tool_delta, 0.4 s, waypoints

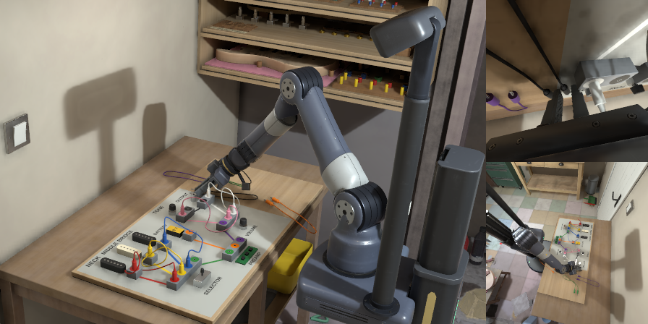R -91 999 1880, -70 71 5, -7 0 -100, 17. Base. Camera 1035, 2 43 90, 100 -5 0

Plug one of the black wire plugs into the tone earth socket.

R503499504500500500500 B500500500
